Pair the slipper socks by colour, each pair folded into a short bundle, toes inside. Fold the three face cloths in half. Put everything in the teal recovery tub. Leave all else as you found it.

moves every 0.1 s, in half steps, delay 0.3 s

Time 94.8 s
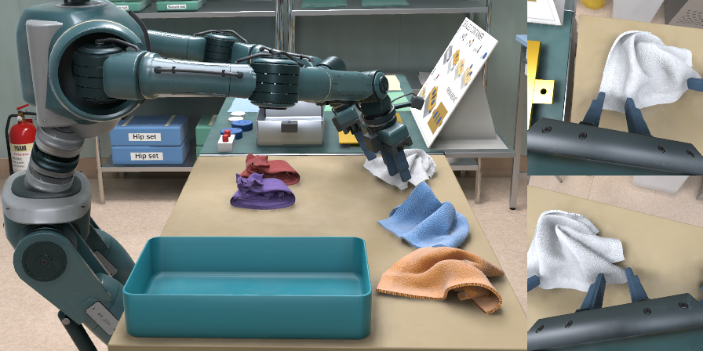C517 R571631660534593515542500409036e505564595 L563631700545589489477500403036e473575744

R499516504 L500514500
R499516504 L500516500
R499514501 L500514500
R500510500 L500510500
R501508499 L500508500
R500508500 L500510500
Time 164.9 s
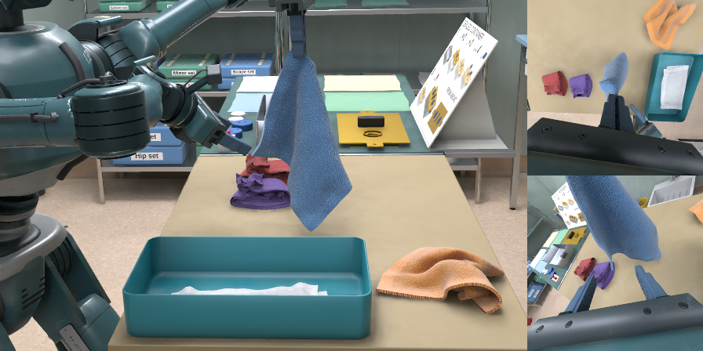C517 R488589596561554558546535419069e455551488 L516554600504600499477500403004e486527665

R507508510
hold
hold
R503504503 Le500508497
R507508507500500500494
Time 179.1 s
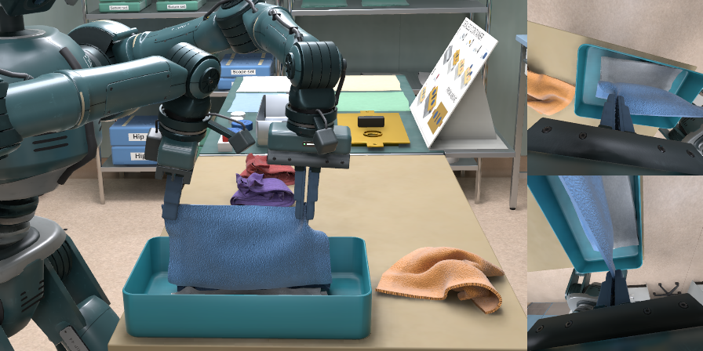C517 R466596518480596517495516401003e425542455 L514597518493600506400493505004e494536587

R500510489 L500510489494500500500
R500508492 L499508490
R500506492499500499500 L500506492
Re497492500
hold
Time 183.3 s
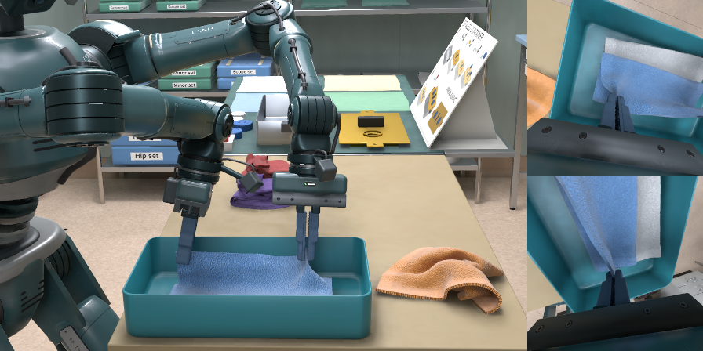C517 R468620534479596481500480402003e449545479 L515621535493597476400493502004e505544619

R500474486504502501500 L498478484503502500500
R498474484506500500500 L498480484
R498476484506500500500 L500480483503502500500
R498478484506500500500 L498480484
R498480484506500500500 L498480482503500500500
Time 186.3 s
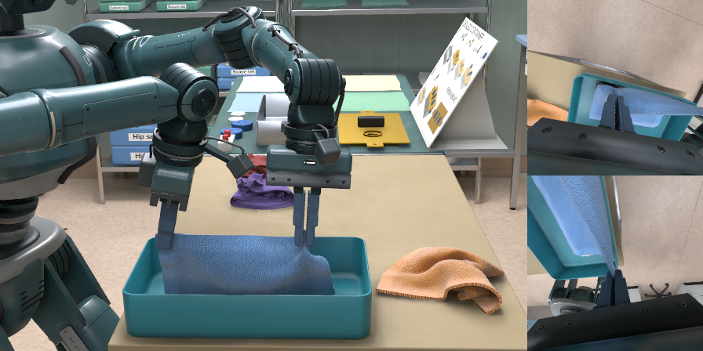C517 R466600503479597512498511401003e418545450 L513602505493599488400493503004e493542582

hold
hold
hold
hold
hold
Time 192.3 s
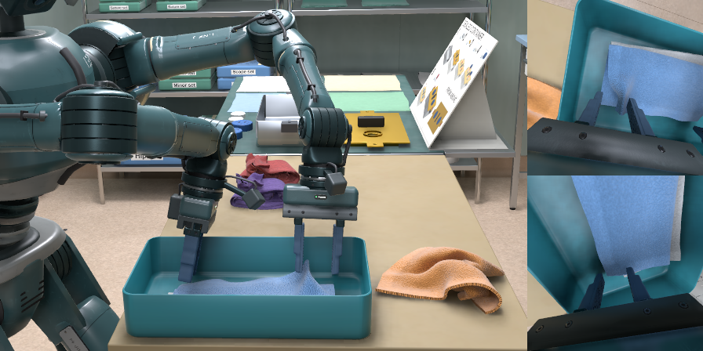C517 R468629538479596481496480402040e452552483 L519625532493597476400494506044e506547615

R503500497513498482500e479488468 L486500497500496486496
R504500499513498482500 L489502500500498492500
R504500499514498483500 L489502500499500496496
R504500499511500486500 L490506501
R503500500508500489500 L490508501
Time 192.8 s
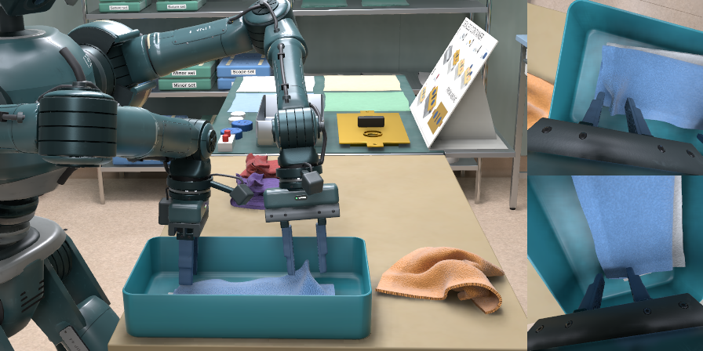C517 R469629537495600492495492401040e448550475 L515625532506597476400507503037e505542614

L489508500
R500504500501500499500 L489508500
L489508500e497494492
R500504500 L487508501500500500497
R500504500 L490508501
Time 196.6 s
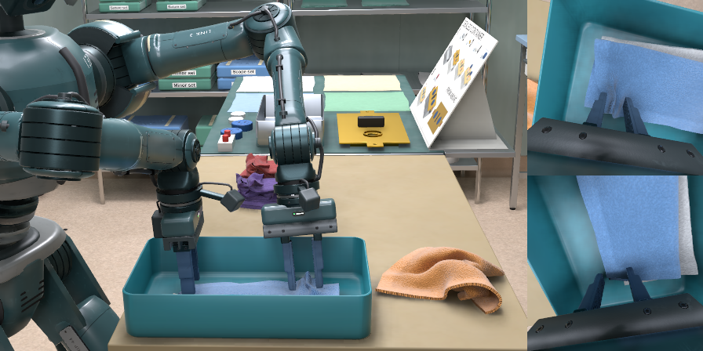C517 R470632537505600499495500400040e444552470 L515631532507597476400508504030e505544612

hold
hold
L506502500
hold
hold
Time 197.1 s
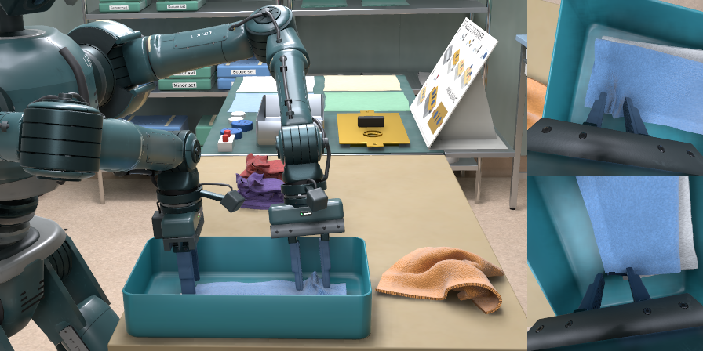C517 R470632537505600499495500400040e444552470 L518631531507597476400508504030e505545612

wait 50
R499498499 L506498500
R499496499 L507494501
R500492500 L507490501
R501490501 L506486500
R503488500 L501486499
R503490500 L500486500
R506494500 L499490504503500500500
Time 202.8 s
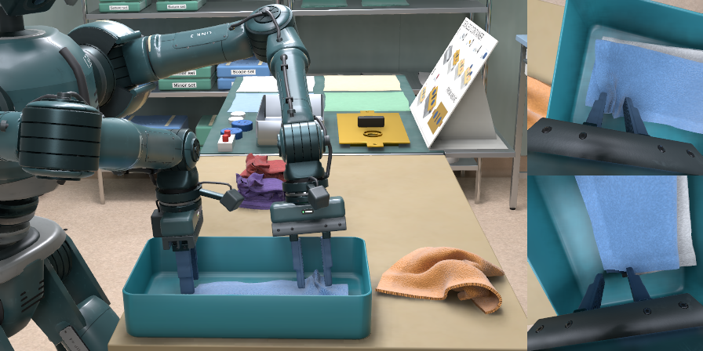C517 R470631537505600500495500400040e444552470 L518630532507597476400508503030e505545613

R507498501 L499492507508500500500
R514500503 L497494511513500499500
R520500503 L497494514513500499500
R523500503 L497496517513500499500
R523498503 L496498516513500499500
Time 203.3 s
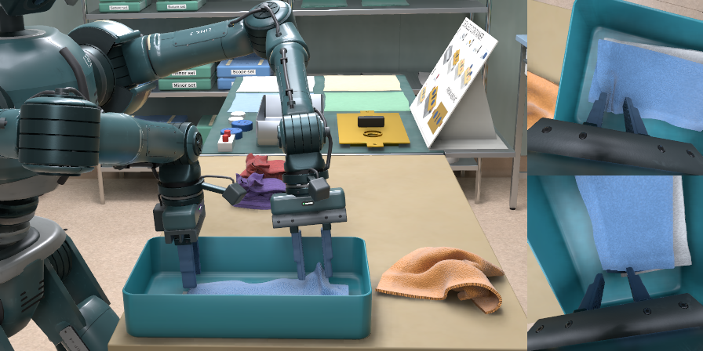C517 R471629537505600500494500400040e444551470 L518627532507597478400508503030e505543613

R518498501 L494502509
R513500501 L494506503503500500500
R507502501 L494512500
L496514499
R500506500 L496514499
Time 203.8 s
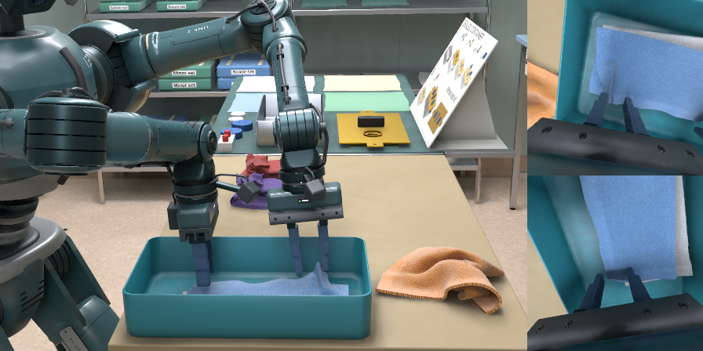C517 R476629538505600500495500400040e445551472 L517626536509599489401509504030e504541611

R500508500 L497512500
R500510500 L497512500e499498493
R500510500 L497510500
R500510500 L497508500
R500508500
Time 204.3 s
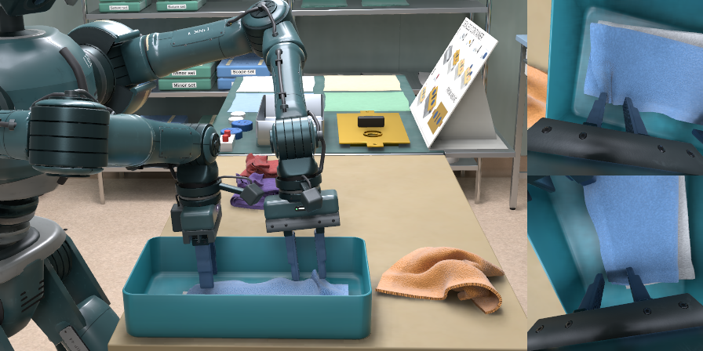C517 R477630538505600500495500400040e446552472 L516629536509599489401509504030e504542610

L500504500
hold
hold
hold
R500502500
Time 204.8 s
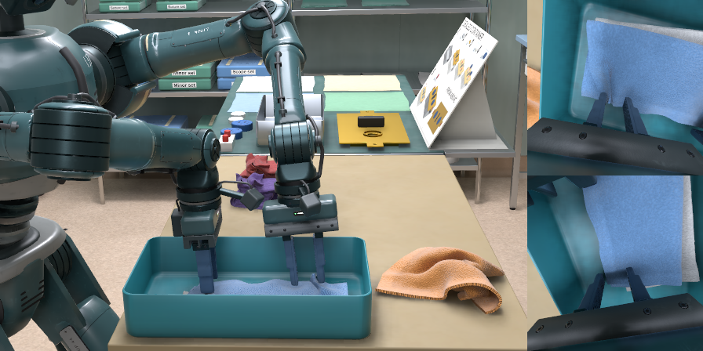C517 R477632538505600499495500400040e446553472 L516631536509599489401509504030e504542609

R500504500
R500506500
hold
R500504500
R500506500
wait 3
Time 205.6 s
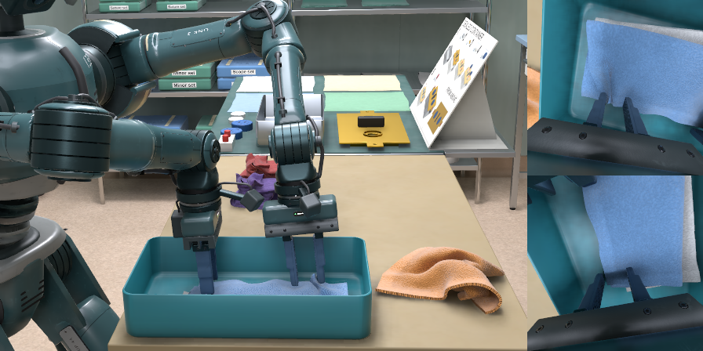C517 R477632538505600499495500400040e446553472 L516631536509599489401509504030e504542609

hold
R500506500
L500502500
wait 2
L500502500
R500506500
L503504500
L506502500
L508502500
L511502500
L511502500
L511502500
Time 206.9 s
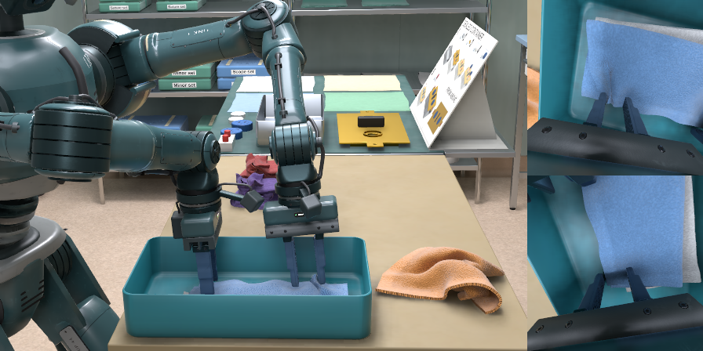C517 R477633538505600499495499400040e446554473 L516631536509599489401509505030e504543609

L513502499
L513502499
L510502499
L510502499
L511502500
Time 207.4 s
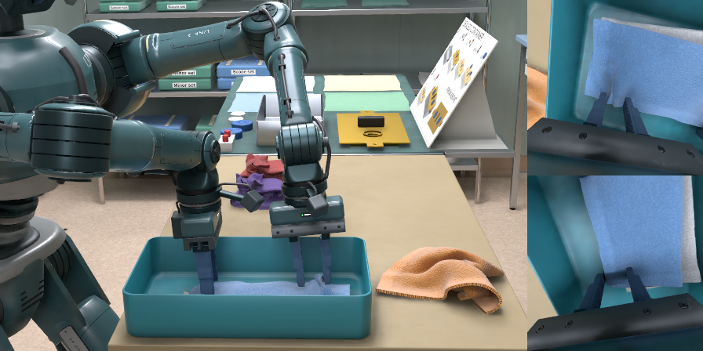C517 R477633538505600499495499400040e446554473 L519631536509599489401509505030e504544609

L511504500
R500506500 L511504500
L510502499
L511502500
L511502500
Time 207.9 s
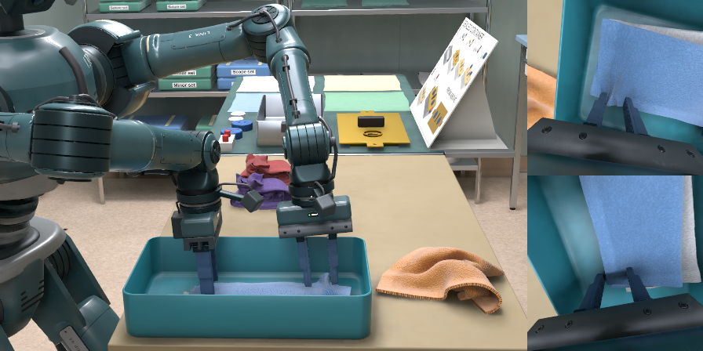C517 R477633538505600499495499400040e446554473 L521632536509599489401509504030e505545609

L510502499
hold
hold
hold
L503504500
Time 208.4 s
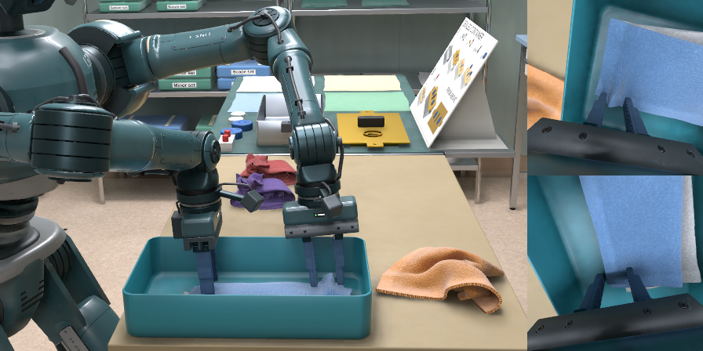C517 R477633538505600499495499400040e446554473 L524632536508599489401509504030e505546609

L506504500
L507502499
L508502500
hold
L506500500
L504494499
L503486500
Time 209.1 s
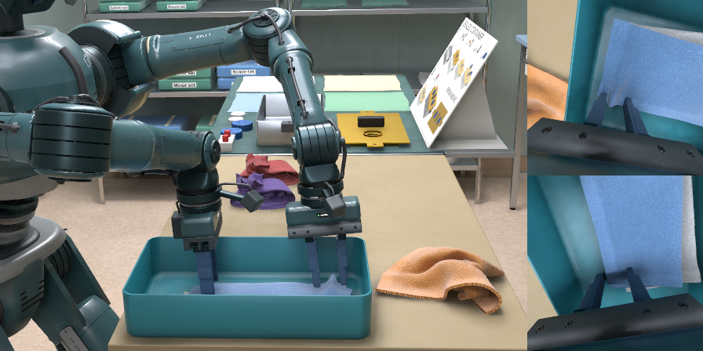C517 R477633538505600499495499400040e446554473 L525632536508599489401509505030e505546609

R500502500 L501474499500496500500
R500494500 L500464500500492500500
R500480500 L499450501500486503500
R500466500 L496442501500480503500e492464506
R500456500 L497438503500476503500e490460504
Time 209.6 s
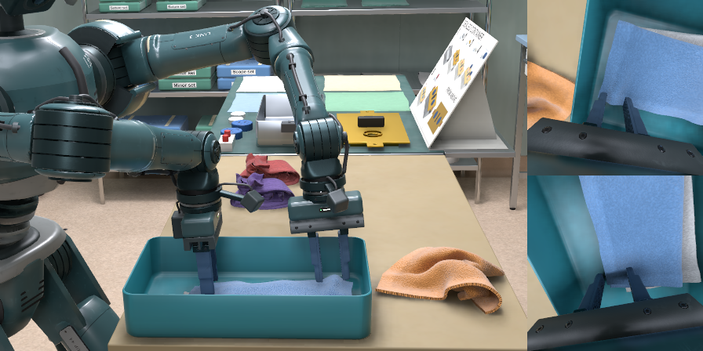C517 R477632538505600499495499400040e446553473 L525629536509599489400509503030e505545609

R500454500 L496442504501474504500
R500464500501498499500 L499456504499472504500
R501472501503494497503 L500474506497472503500
R501476501503490494500 L503486506499468501500
R501478501504488493500 L506490506499466501500
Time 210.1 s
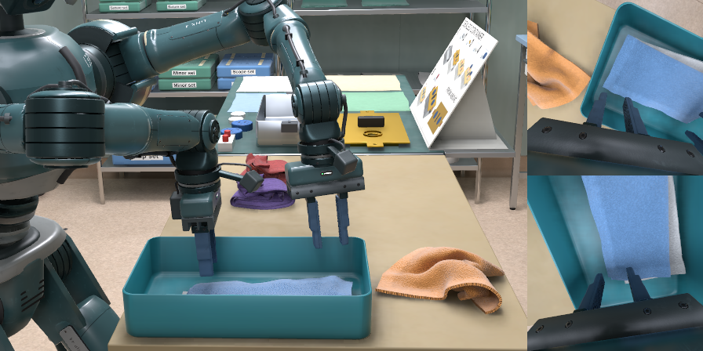C517 R477624538505600499495500400040e445549472 L525614536508599491401507485030e503536611

R503480503504488493500 L507492507497466500500e494484500
R503480503503488491500 L510492507499464499503
R503480503504488490500 L511492508499464499500
R503482503506488491504 L513494510497466500500
R503482503504488493500 L517494511497466500500
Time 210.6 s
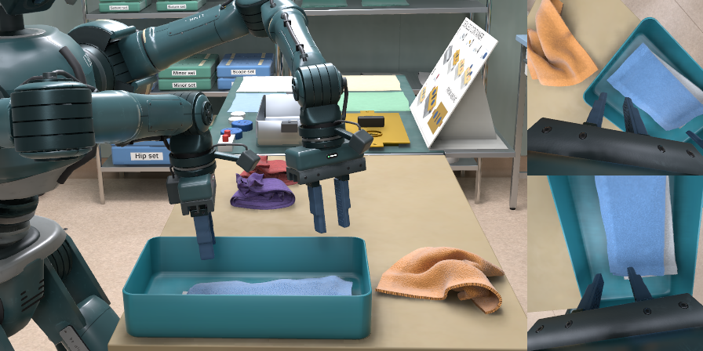C517 R477617538509600503502503400043e442546469 L525609538509599491409505459030e502533612

R504482504503488491505 L517496511497464500500
R504482504503486491500 L518496513497464500500
R504482504504488493500 L518496513497464500500e496490501
R504482504504488493500 L518496513499466499500
R503484506504488493503 L518496513499466499500
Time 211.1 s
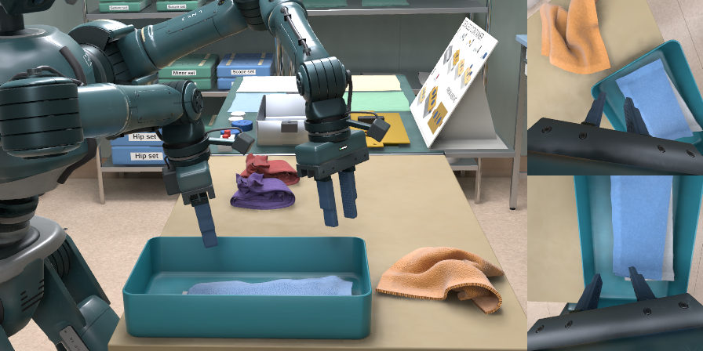C517 R478612539518598508515506401048e439544466 L529607540513599493429504429033e501531613

R503484506504486490500 L520496514496466499500
R504484504503488491500 L520498514496466499500
R503490503501494496500 L513500507499480499500
R501498501501498499500 L504500501500494500500
R500500500
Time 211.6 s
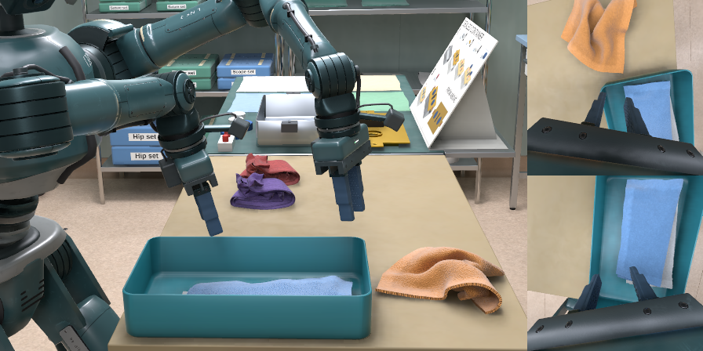C517 R479607540524596515527508404051e437544464 L535606544515599495456502410033e500529614

hold
L500500500500498500500
R501494501503494497500 L507500504500484500500e506514506
R503488506503490494503 L514500511499472499503e509520508
R504484507504488493500 L517500514497466500500
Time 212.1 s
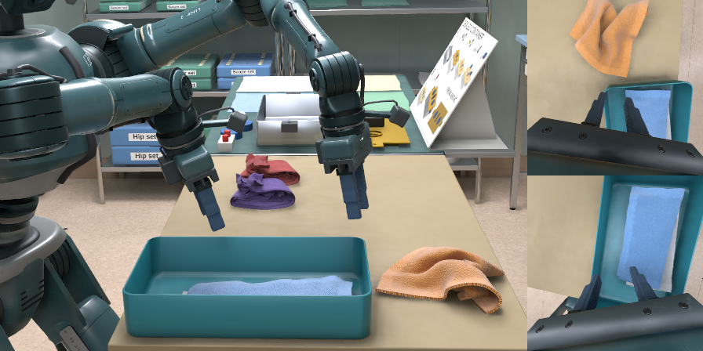C517 R480606541525595516530508405051e436544463 L536606545516599496464502407033e500529614

R504484507503488491500 L517498514497464500500
R506486506504488490500 L516498513499464499500
R504486507506486491503 L514500514499464499500
R504486507504486493500 L514500514501464499500
R506486508504488493500 L514500514501464499500e506512497
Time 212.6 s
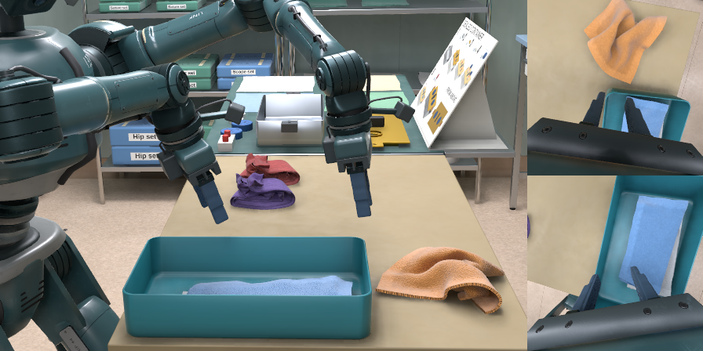C517 R481603542529593521538509408054e434544462 L539606547517599498488500401036e501532615

R506488508504488493500 L513502513501464499500
R506488508503488491503 L513502515501462499500
R504488507503488491500 L511502514501462499500
R503488508506488491500 L511502514501462499500
R506490508506488491500 L511502514503464497500
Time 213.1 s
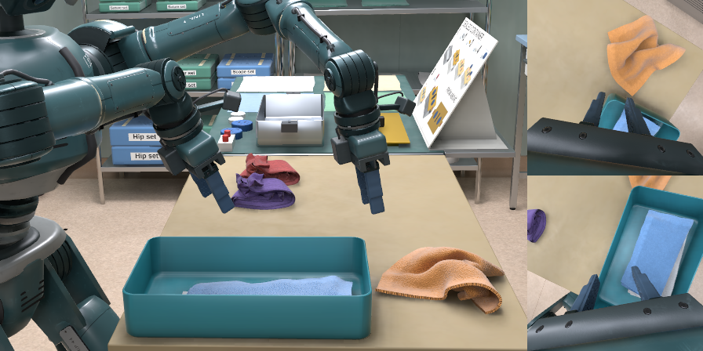C517 R482599544533590529550509414057e433545460 L543606551518598505521501402036e502533614

R506492508504486493503e496500496 L511502514503464497500e504514496
R507492510503486491500 L511502514500464497500
R507490510503488491500 L513502515500462497500
R504492510504488493500 L513502515501462499500
R504492510506488491503 L511504514501464499500
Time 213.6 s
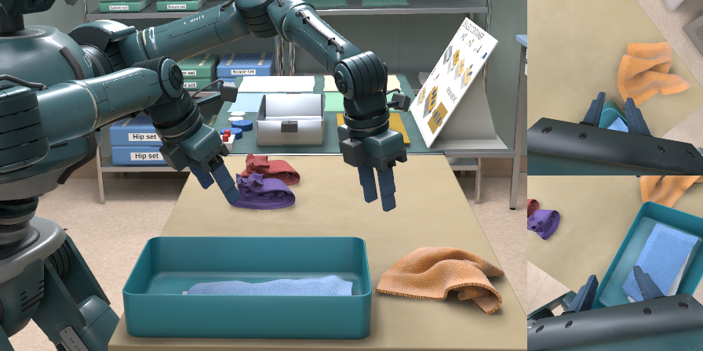C517 R483596546536586536560508421063e431546458 L546606555517598513554502416036e502535612

R507492510506488491500 L510504515501464499500
R507492510503488491500 L510504515501464499500
R506494511503488491500 L510504515501464499500
R504496510504488493500 L509506514501464499500
R506496508504488493500 L509506514501466499500
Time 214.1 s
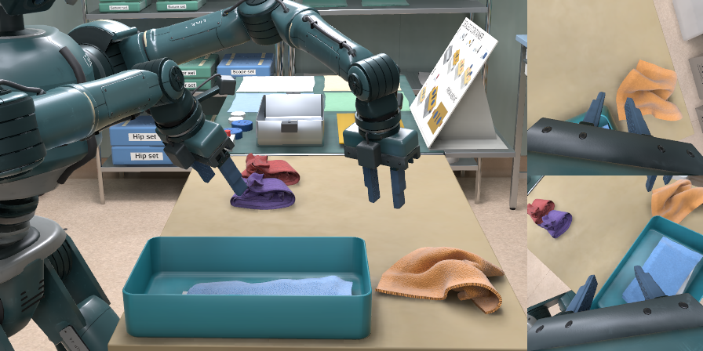C517 R485594549538582543569506427066e431547457 L549607559513597518577502436036e503537611

R506496508504488493503 L509504511501470499500
R504498507503490494500 L507504510501474499500
R504500507503492494504 L506504508501476499500e506520500
R503500506501494496500 L506504508501480499500
R503498506503494497500 L506504508501484499500
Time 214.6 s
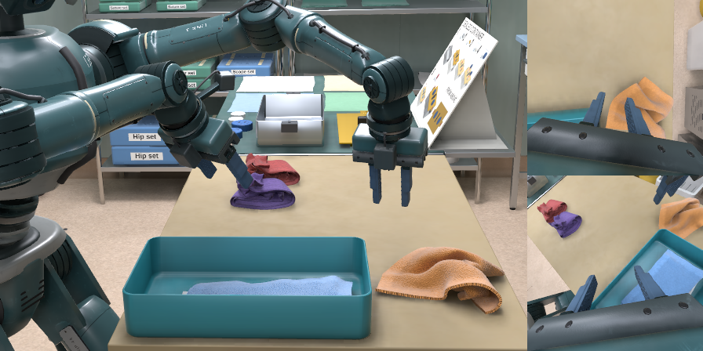C517 R486592551538577550577503437066e431550457 L552608563507597523594501467036e503539609

R503498506503496497500 L503502506500488500500
R501500504501498499500 L501502504500490500500
hold
hold
hold
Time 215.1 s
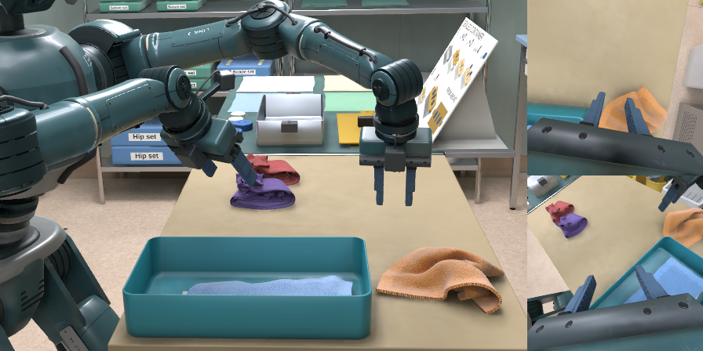C517 R487592553538575554581501441070e431551457 L553609565504597525599500484036e504543608

B500499499
B503495489
B506489472
B509484458
B509482456
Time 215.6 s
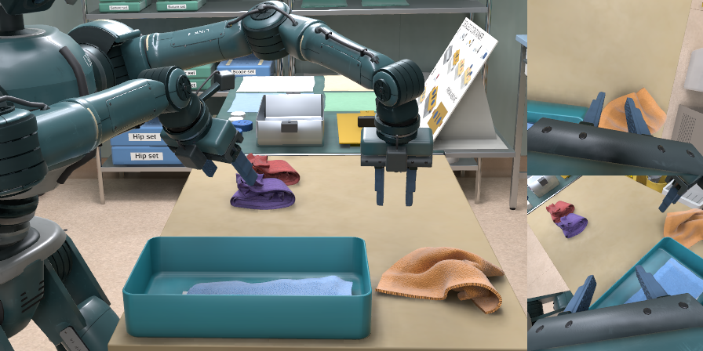C517 R487592553538575554581501441070e431551457 L553610565503597525599500486036e504543608

B507486467
B503494485
L501500504
hold
R500500500
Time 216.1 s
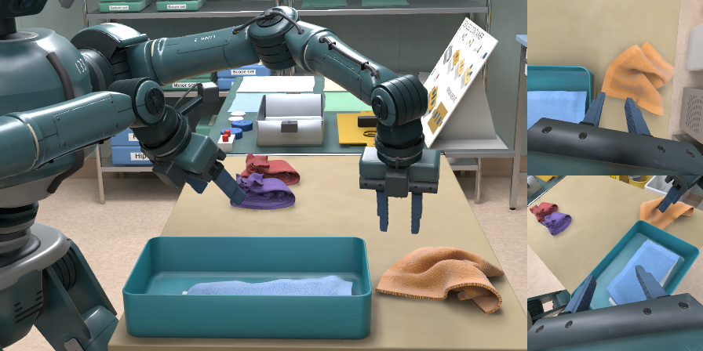C517 R484592533545575549573501432070e416551445 L551610536506597525597500474036e508543586

hold
hold
hold
L503510500497502500500
L506522500496506501500
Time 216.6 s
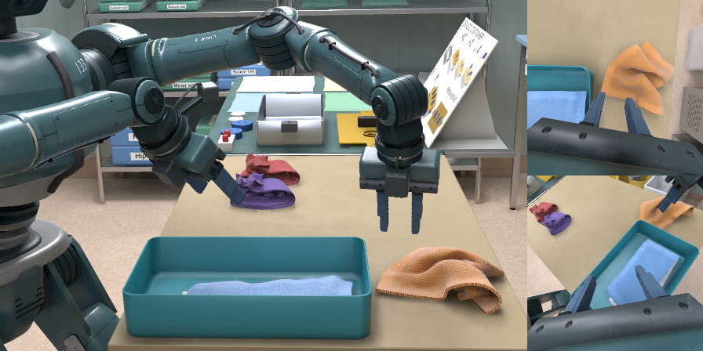C517 R484592533545575549573501432070e415551445 L551610536506597525596500474036e508543585

L509532503493508501500
L509536503492508503500
L506538500493506501500
L501540499496504501500
L501542499
L500540500
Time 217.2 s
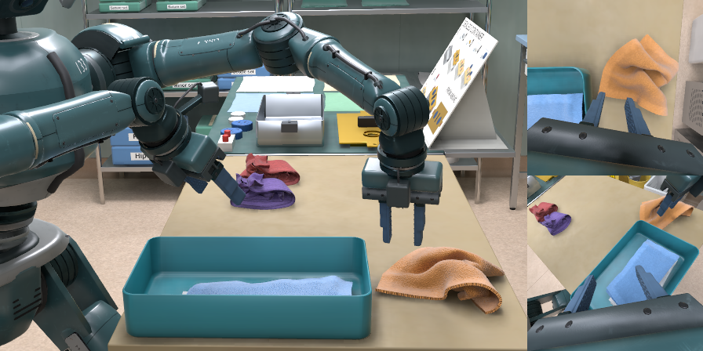C517 R484592533545575549573501432070e415551445 L552616536506598520595500469036e509546588

L500540500
L500538500
L501534499
L500526500e499508493
L500514500
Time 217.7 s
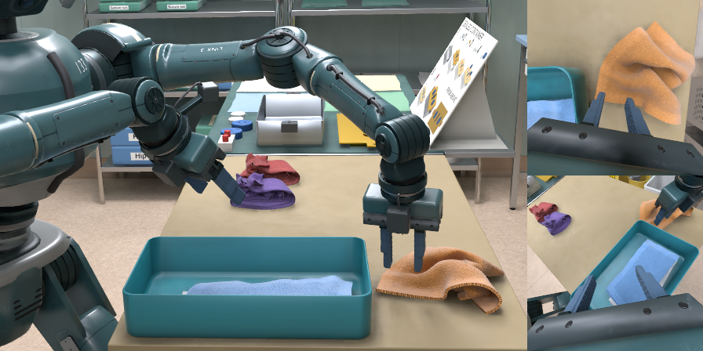C517 R484592533545575549573501432070e415551445 L553626536506598518594500467036e510552587

L500504500
hold
hold
hold
L500506500
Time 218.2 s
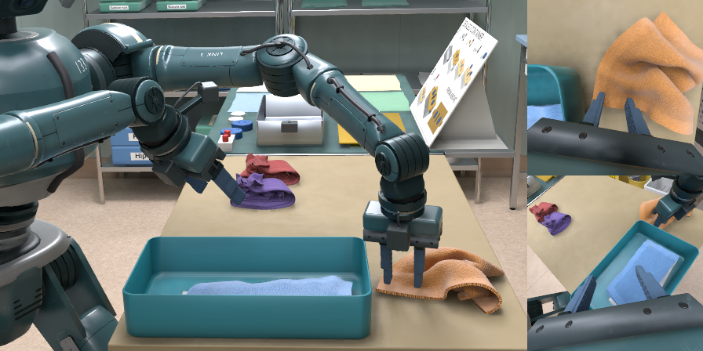C517 R484592533545575549573501432070e415551445 L553632536506598518594500467036e510555586

L500512500
L500516500
L500514500
L500512500
L500508500500500500497
L500508500500500500509
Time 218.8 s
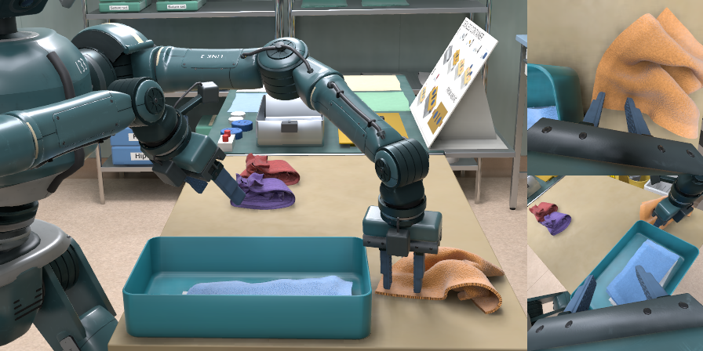C517 R484592533545575549573501432070e415551445 L553635536506598518594500467036e510556586

hold
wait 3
L500506500500500500497
hold
L503508500
L503506500500500500497
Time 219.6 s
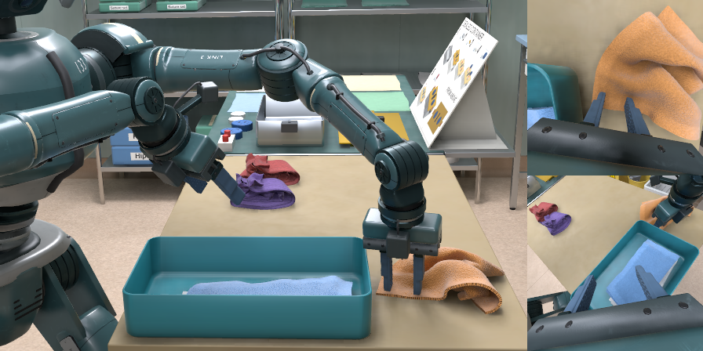C517 R484592533545575549573501432070e415551445 L553635536506598518594500467034e510557586

L503506500
L503508500500502500497
L504508499
L504506499501500501497
L506508500
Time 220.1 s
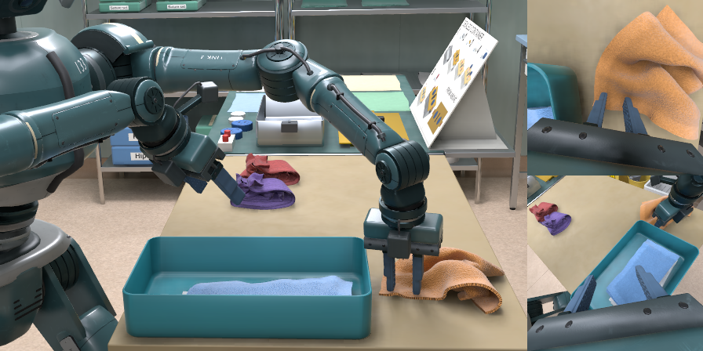C517 R484592533545575549573501432070e415551445 L553635536506598518594500467029e510557585

L503508500500500500497
L503508500
L503508500500500500497
L503508500
L504508499500500500497
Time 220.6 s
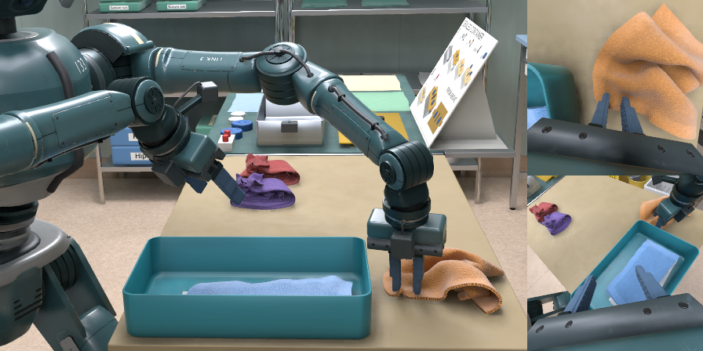C517 R484592533545575549573501432070e415551445 L554635536506598518594500467021e510558584

L507508499
L506508500500500500497
hold
L501508501501500501497
hold
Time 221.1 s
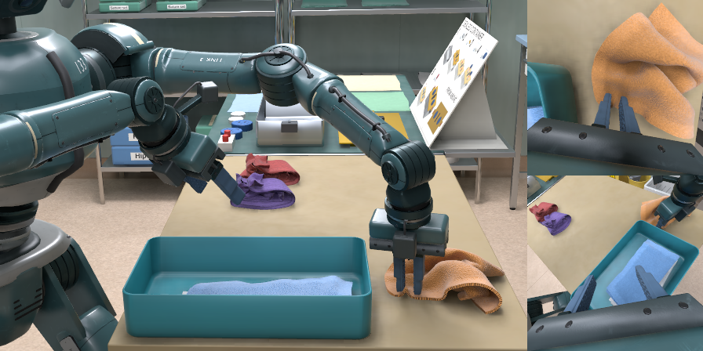C517 R484592533545575549573501432070e415551445 L555635535506598517594500467015e509558583

L500508500501500499497
hold
hold
hold
L499506501
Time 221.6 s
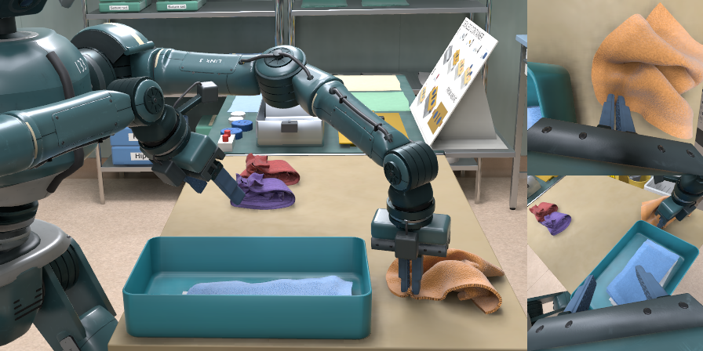C517 R484592533545575549573501432070e415551445 L556635535506598518594500467004e509559583

hold
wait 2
L500498500
L500494503
L500486503499502501500
L500478503499504501500
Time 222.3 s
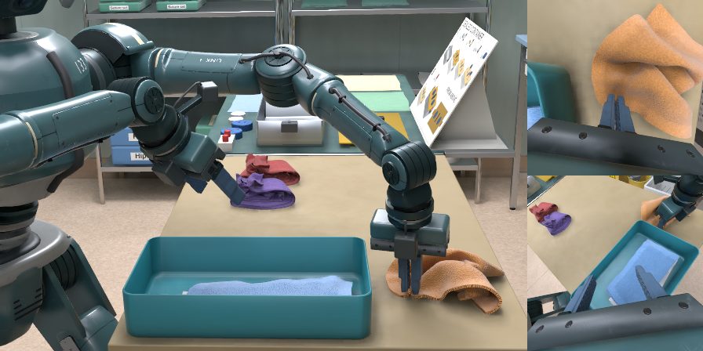C517 R484592533545575549573501432070e415551445 L555635535507598518594499467004e509558583

L499468501
L499464501499504501500
L501458504499504501500
L501454507499506501500
L500450508499508501500
